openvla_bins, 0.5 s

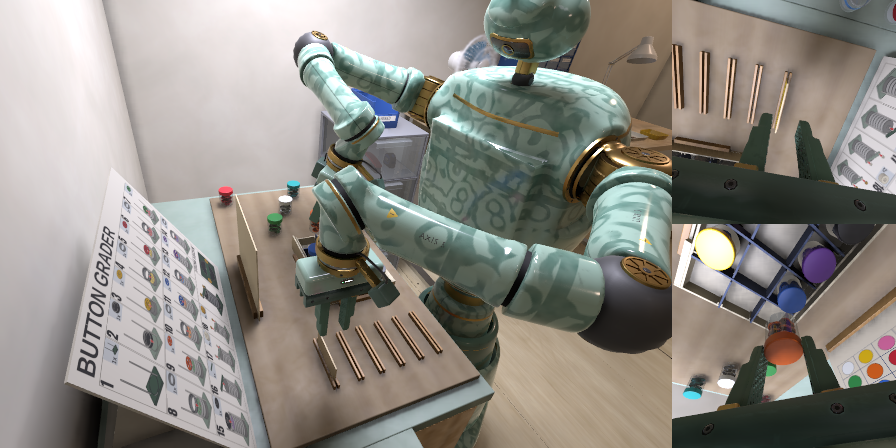R -36 -27 774, -37 71 59, -32 50 -81, 37. L -4 150 541, -9 83 55, -92 15 -37, 26. Base. Camera 552, 9 -83 -55

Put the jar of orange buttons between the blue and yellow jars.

159 156 145 127 135 133 80 128 128 128 128 128 128 60 128 128 128
